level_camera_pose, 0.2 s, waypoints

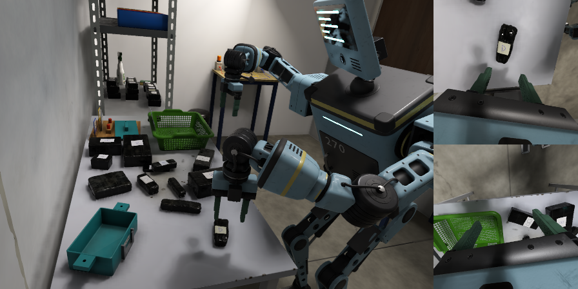R 90 367 1188, 0 100 0, 42 0 -91, 110. L 86 484 615, 0 100 0, 100 0 -2, 59. Base. Camera 1343, 4 41 91, 99 -11 0
R523592547500600500542500409110 L522621404500600500600500498059 B500500500

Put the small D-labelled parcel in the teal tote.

L518623416500600500600500501059
